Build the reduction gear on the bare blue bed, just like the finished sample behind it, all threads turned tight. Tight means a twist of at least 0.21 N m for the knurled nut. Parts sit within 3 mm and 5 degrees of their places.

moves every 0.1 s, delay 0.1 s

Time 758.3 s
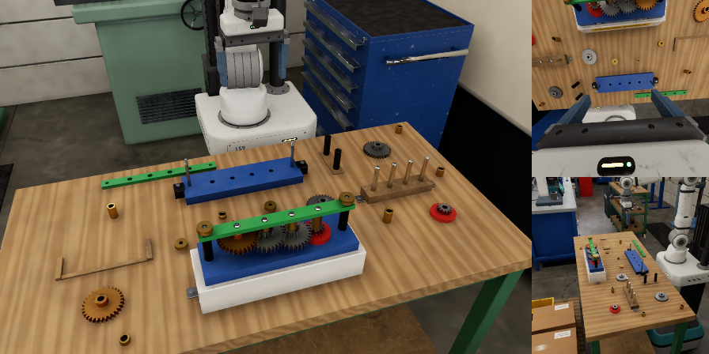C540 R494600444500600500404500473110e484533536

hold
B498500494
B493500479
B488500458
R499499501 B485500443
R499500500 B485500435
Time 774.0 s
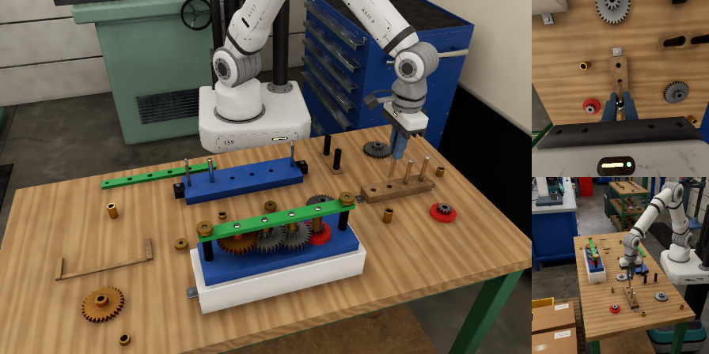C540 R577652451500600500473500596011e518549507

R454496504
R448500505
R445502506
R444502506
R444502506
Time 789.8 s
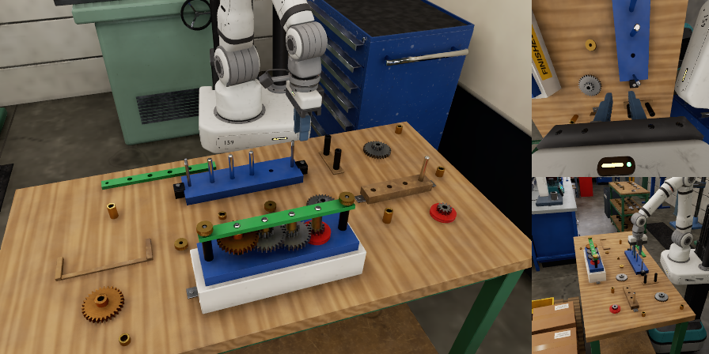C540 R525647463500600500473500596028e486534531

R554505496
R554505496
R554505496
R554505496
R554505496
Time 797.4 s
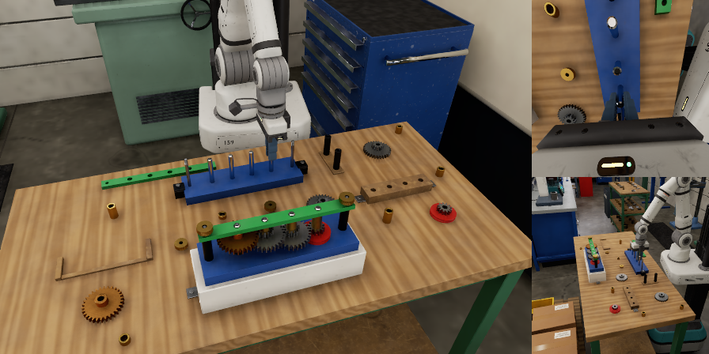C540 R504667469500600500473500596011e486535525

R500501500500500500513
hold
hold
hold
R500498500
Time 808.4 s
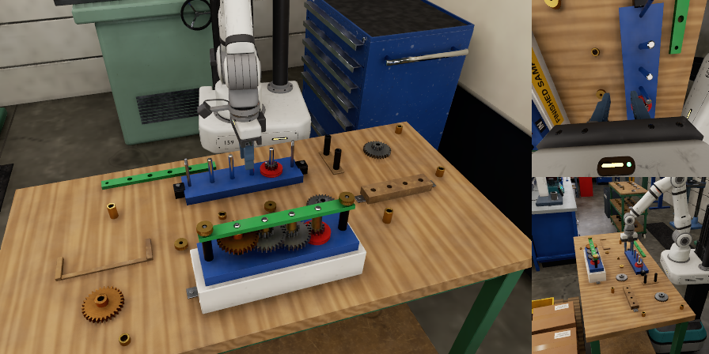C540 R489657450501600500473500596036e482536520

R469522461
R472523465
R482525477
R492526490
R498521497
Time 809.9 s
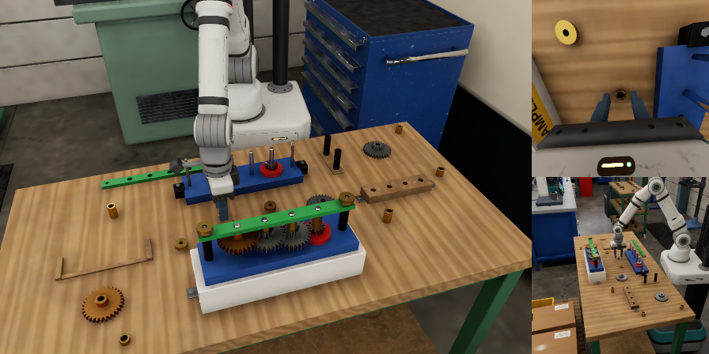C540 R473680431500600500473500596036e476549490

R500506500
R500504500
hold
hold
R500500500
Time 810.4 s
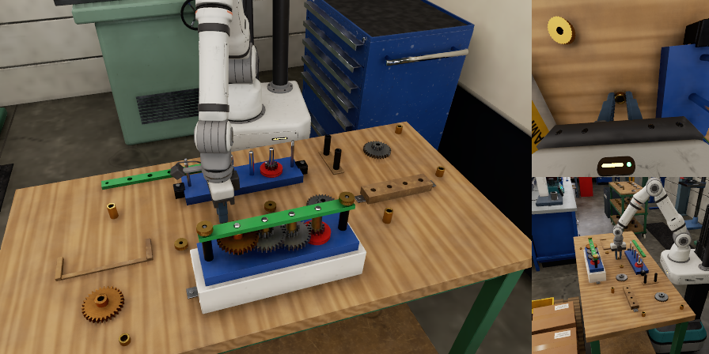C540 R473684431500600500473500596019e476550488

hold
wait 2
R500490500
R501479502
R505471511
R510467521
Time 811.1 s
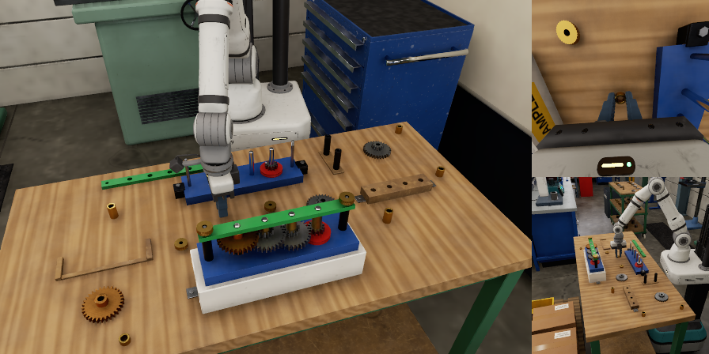C540 R474678432500600500473500596019e477548491

R515468530
R518471536
R520474539
R520475540
R520476539
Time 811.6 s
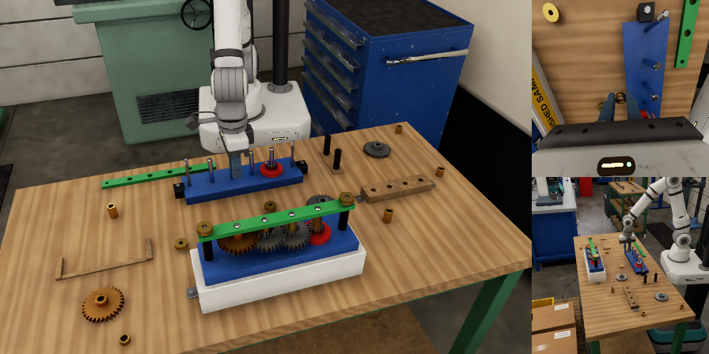C540 R483662450500600499473501596019e480538514

R518479537
R515488529
R510498520
R505506509
R502508503
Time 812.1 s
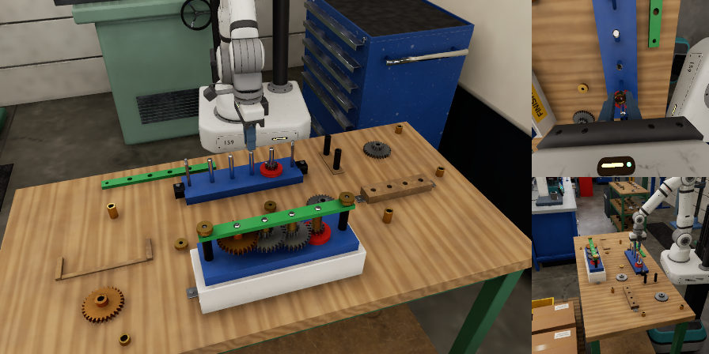C540 R491655465500600500473500596019e481534534

R500507500
R500505500
hold
hold
hold
R500503499
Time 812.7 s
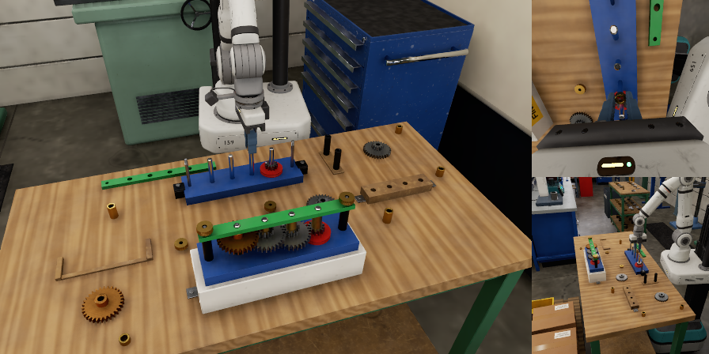C540 R491658465500600500473500596019e481534532

R500507499
R500512500
R500516501
R500523500
R500528499
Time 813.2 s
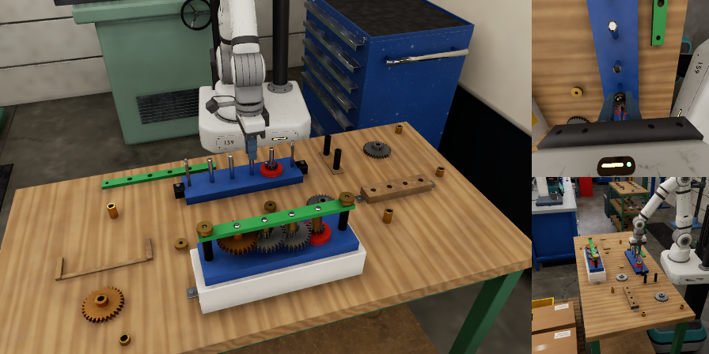C540 R491664465500600500473500596019e482535527

R500529500
R500526501
R500518500
R500510499
hold
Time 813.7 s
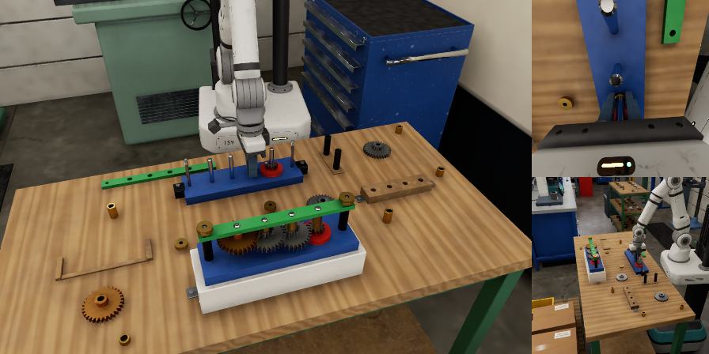C540 R491677465500600500473500596019e484538513

hold
R500501500500500500513
hold
hold
R500500500
R500497500
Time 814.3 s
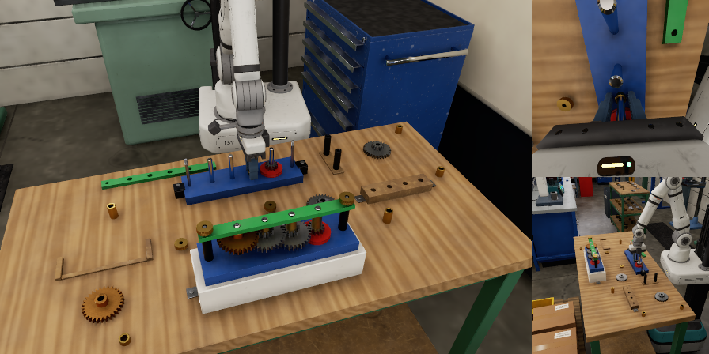C540 R491678465500600500473500596032e484539512

R500488500
R501477500500500500504
R502463501
R505453501
R510449501
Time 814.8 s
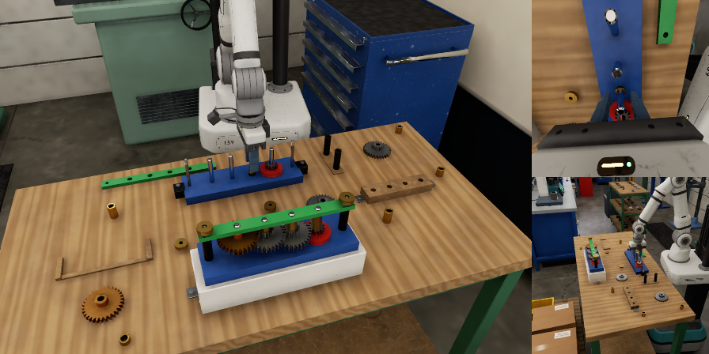C540 R491668465500600500473500596036e483536522

R516452500
R527466500
R538482501
R547498501
R552508501
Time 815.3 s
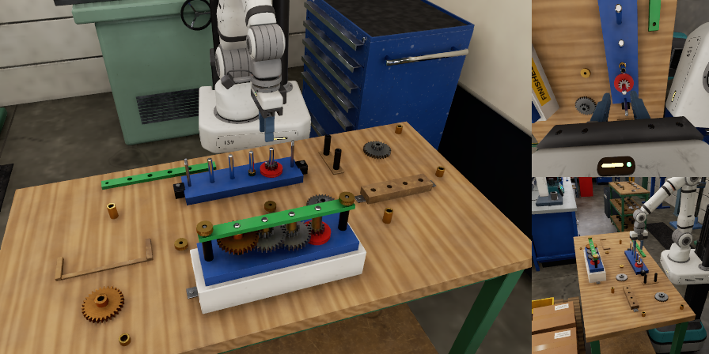C540 R501648466500600500473500596036e481534538

R553512502
R554512502
R554512502
R554513501
R554513501
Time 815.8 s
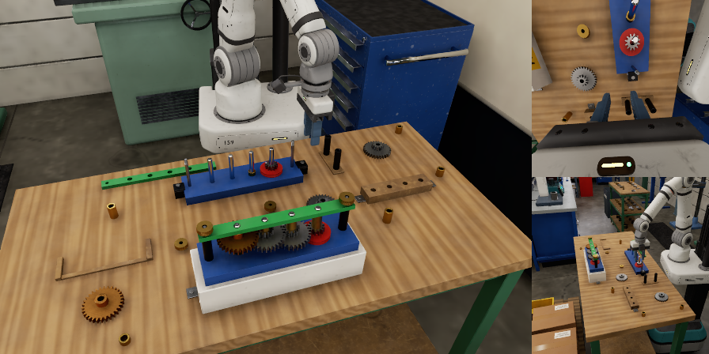C540 R532652467499600500473500596036e491535527

R554513501
R554513502
R554513502
R553512501
R553512501
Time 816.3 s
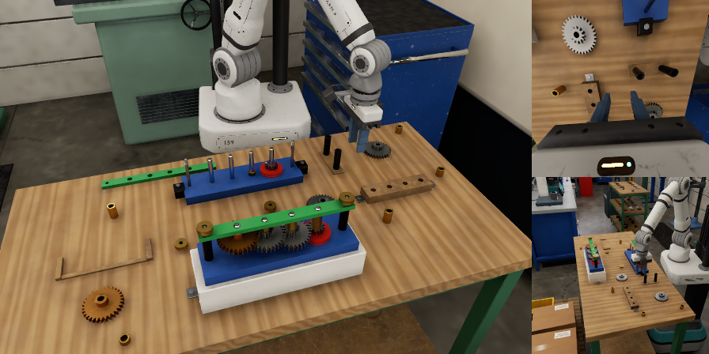C540 R561659468500600500473500596036e508541517

R554513501
R554513502
R553512502
R553512501
R553512501
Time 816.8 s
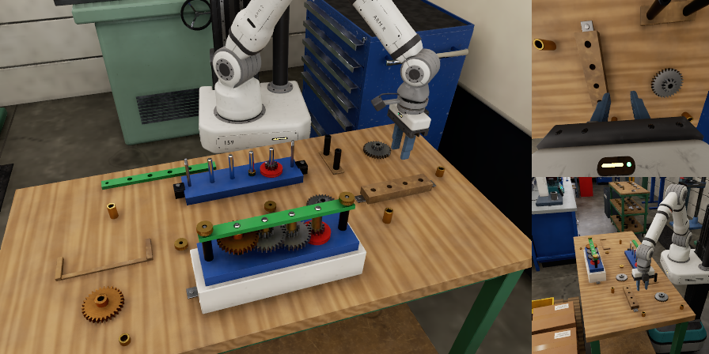C540 R590665468500600500473500596036e527552511

R551512502
R542512502
R531511501
R520509500
R512507500
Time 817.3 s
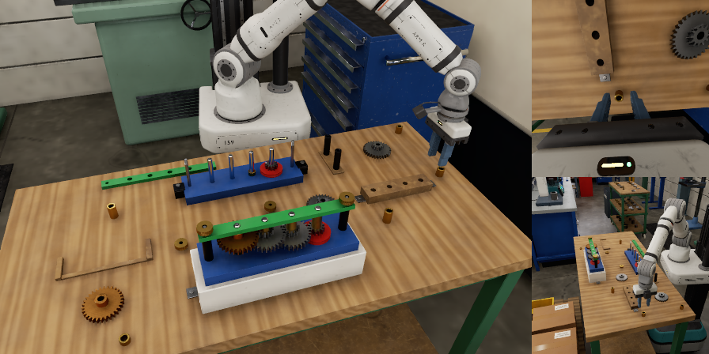C540 R614672469500600500473500596036e544565508

R506506500
R502504500
R501502500
hold
R500500500
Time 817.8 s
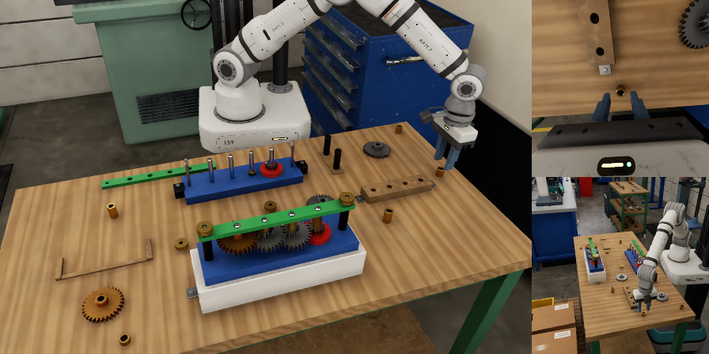C540 R617675469500600500473500596036e546568507

hold
R499501500
R500509500
R500517500
R500519500
R500516500500500500464
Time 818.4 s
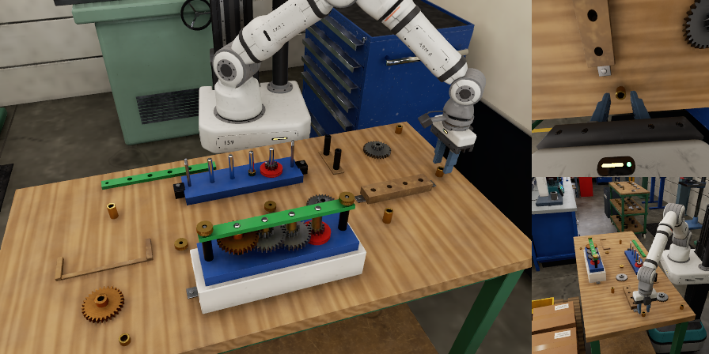C540 R617678469500600500473500596036e548570506

R500511500
R500506500
R500502500
hold
hold
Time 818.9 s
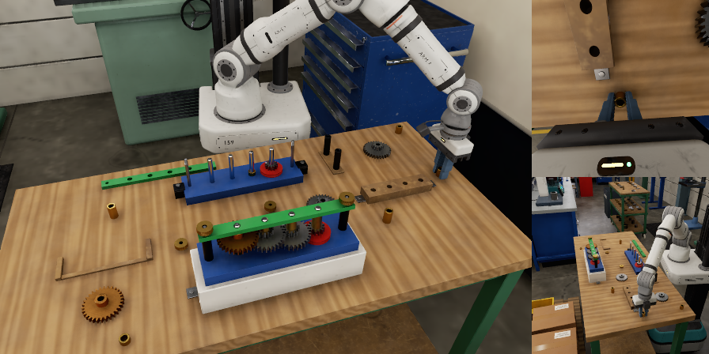C540 R617684469500600500473500596019e549572505

hold
hold
R499490501
R497479500
R486474499
R473475498
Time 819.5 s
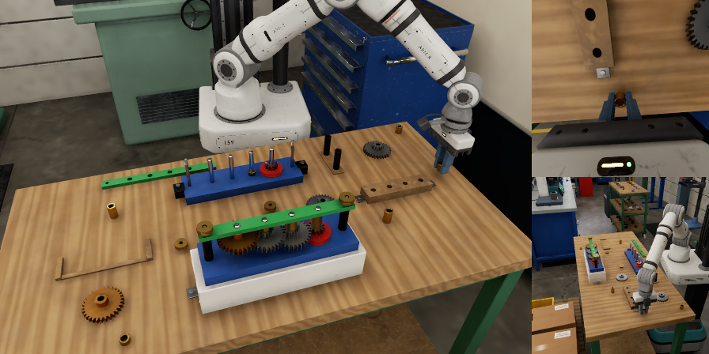C540 R616678469500600500473500596018e548570506

R459481498
R451487498
R448490497
R447491497
R447491497
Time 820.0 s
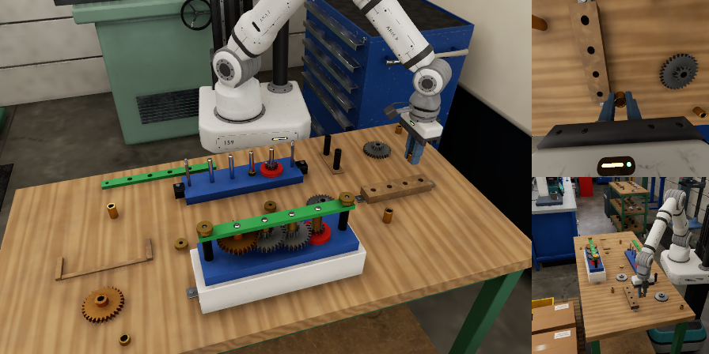C540 R592670468501600500473500596018e532555509

R447491497
R447491497
R447492497
R448492497
R448491497
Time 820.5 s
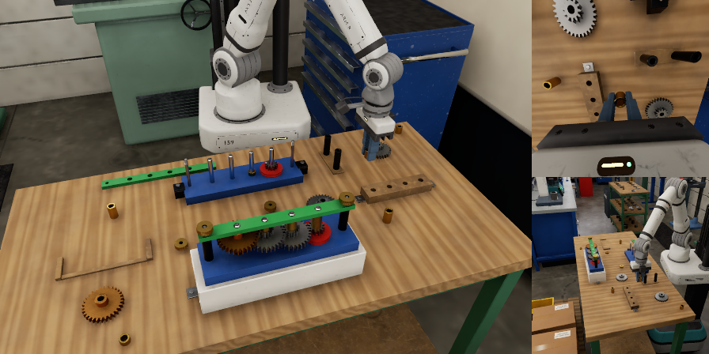C540 R563665466501600500473500596018e514544513

R447491497
R447491497
R447491497
R447491497
R447492497
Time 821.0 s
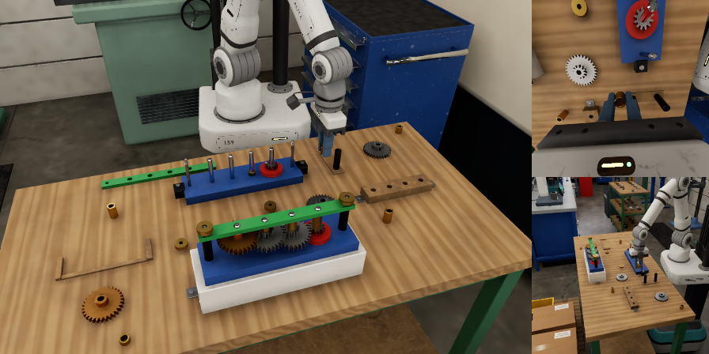C540 R535660465501600500473500596018e497538520

R448492496
R448491496
R447491497
R447491497
R447491496
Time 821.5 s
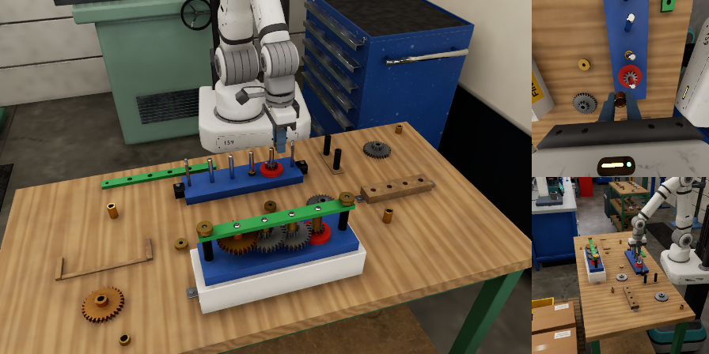C540 R506656463501600500473500596018e485535528

R447492496
R449493496
R459499497
R471505497
R485509498
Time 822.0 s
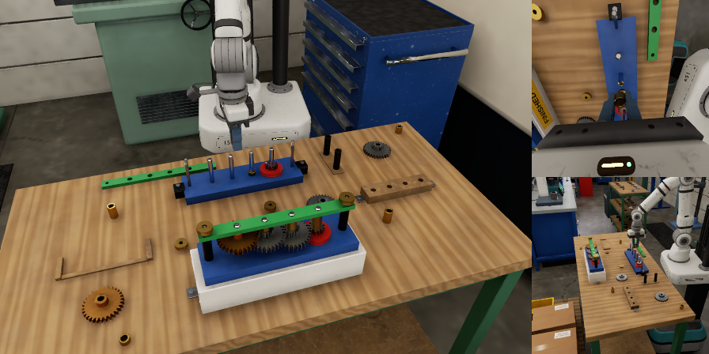C540 R481654462501600500473500596018e480534533

R495510499
R499508500
R500505499
hold
hold
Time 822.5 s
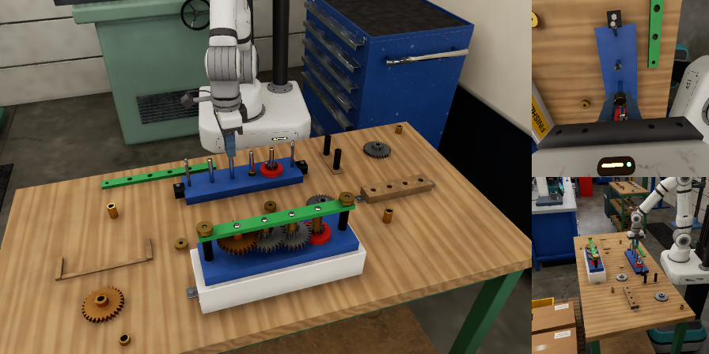C540 R478658462500600500473500596018e479534529

hold
R500503500
R501507500
R501511500
R500515500
R500523500
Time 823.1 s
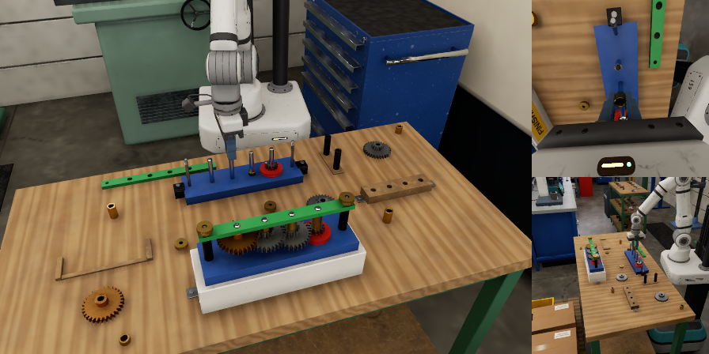C540 R478661462500600500473500596018e479535527

R500529500
R500529500
R500526501
R500518501
R500510500
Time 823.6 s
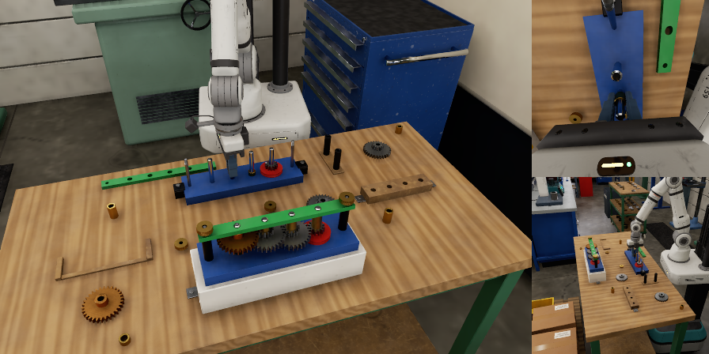C540 R478675462500600500473500596018e479538513

hold
hold
R500500500
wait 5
R500500500500500500514
hold
hold
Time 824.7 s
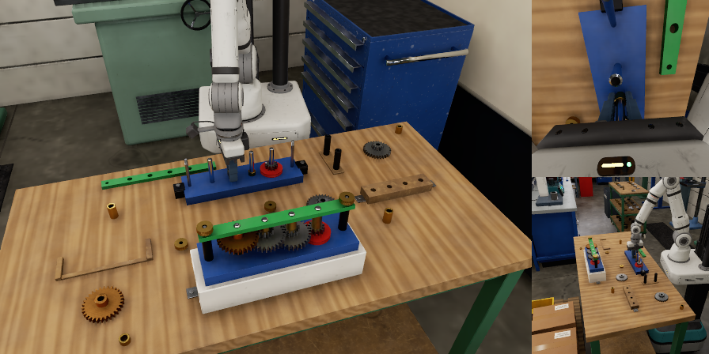C540 R478677462500600500473500596019e479539510

hold
R500499500
R500491500
R500480500500500500504
R498466500
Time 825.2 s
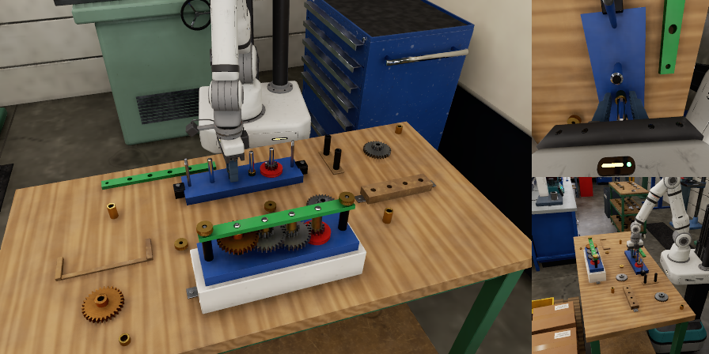C540 R478675462500600500473500596036e479539512

R495455499
R487453495
R478458491
R466473486
R457490482500500500500
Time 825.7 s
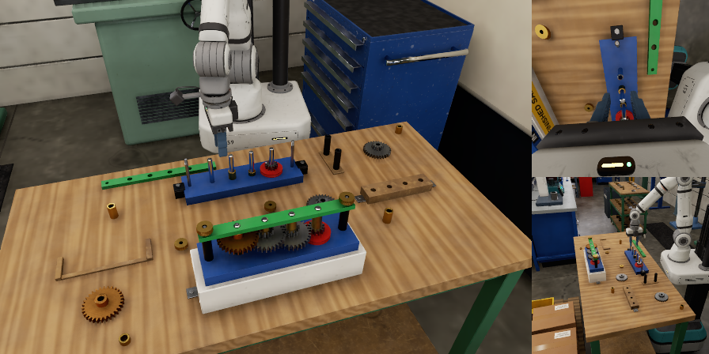C540 R471653459500600500473500596036e479534530

R452501479
R450505479
R449506480
R449506480
R450506480
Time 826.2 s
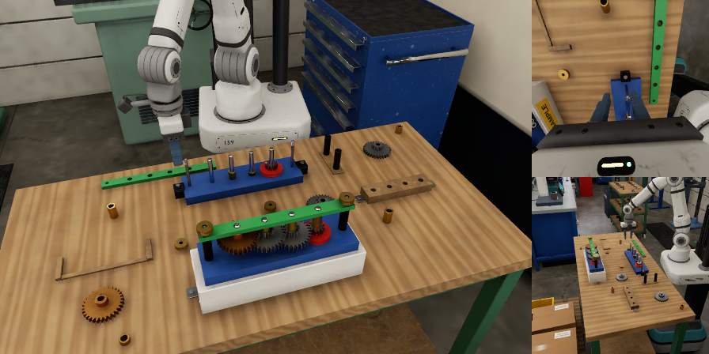C540 R445653448501600500473500596036e471537519

R450506479
R450507479
R450507480
R453512481
R457519483
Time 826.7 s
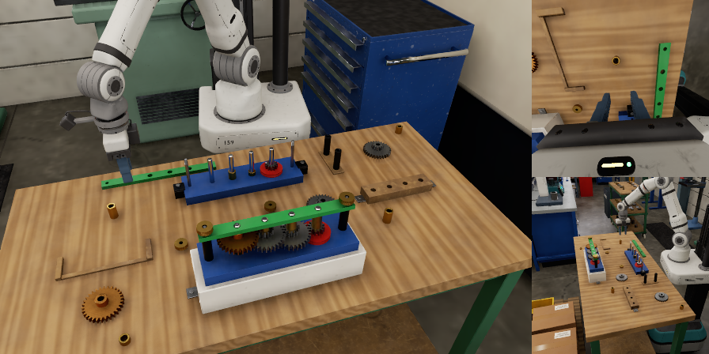C540 R418657437501600500473500596036e458544505

R471525488
R486527494
R496523498
R500516500
R500510500
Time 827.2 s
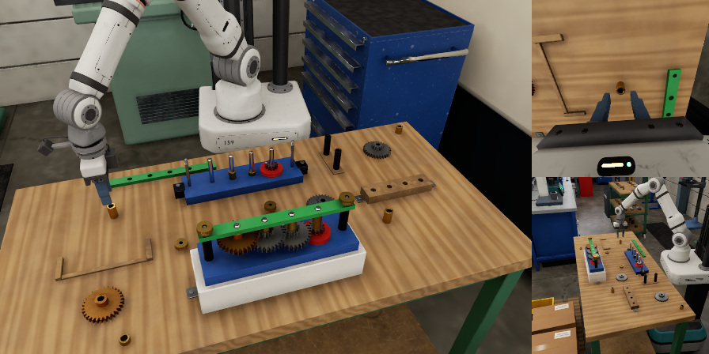C540 R407669433500600500473500596036e447552495

R500505500
R500503500
hold
hold
hold
R501510500
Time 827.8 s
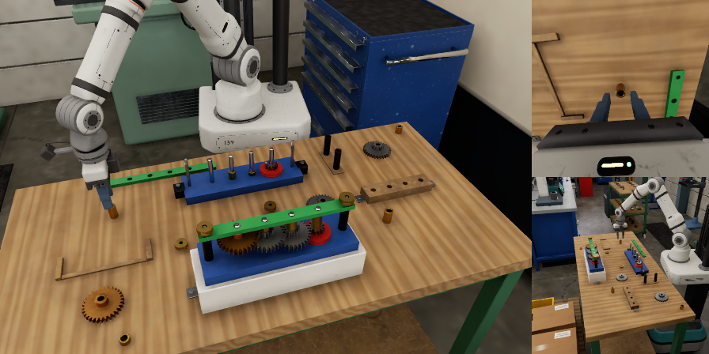C540 R407671433500600500473500596036e447553493

R501520500
R500523500
R500519500500500500464
R500513501
R500507500
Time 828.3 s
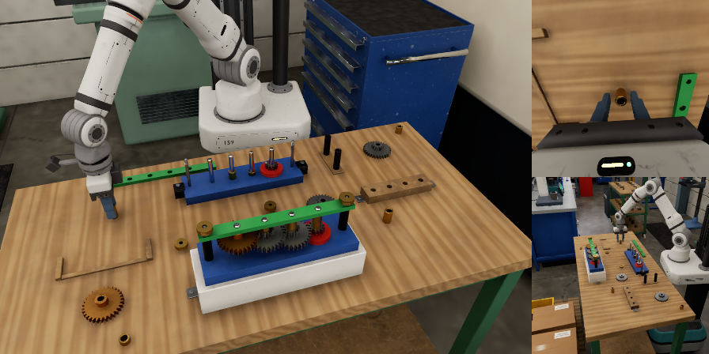C540 R407680433500600500473500596036e444557490

R500503500
hold
hold
hold
hold
R502490501
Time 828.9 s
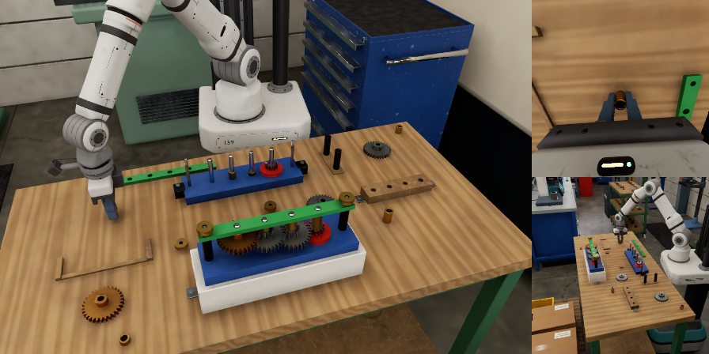C540 R407682433500600500473500596019e444558489

R506478503
R516468507
R527464512
R536468516
R542473518
